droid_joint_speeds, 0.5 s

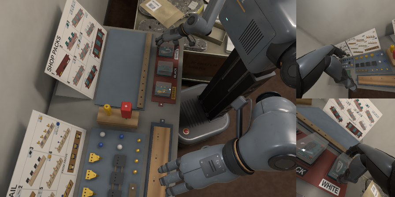R joints -46 48 -38 124 -43 -54 96, 238 -258 53, 2 0 -100, 90 -44 2, 72, tips 16 3 124, 28 91 124, 6 91 124, -14 43 56. L joints 21 87 13 124 84 -90 39, 499 348 558, 0 0 -100, -100 0 0, 96, tips 17 13 122, 29 -106 123, 6 -107 125, -18 -107 121. Torso joints 813. Base. Camera 628 347 1097, -17 -32 -93, -94 34 6

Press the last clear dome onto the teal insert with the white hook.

[0.02, -0.02, 0.00, -0.07, -0.01, 0.03, 0.02, 0.41, -0.003, 0.001, 0.000, 0.000, 0.000, 0.000, 0.000, 0.000, 0.000, 0.000, 0.000, 0.000, 0.03, 0.01, -0.03, -0.01, 0.01, 0.01, 0.01, 0.00, 0.000, 0.000, 0.000, 0.000, 0.000, 0.000, 0.000, 0.000, 0.000, 0.000, 0.000, 0.000, -0.001, 0.000, 0.000, 0.000]
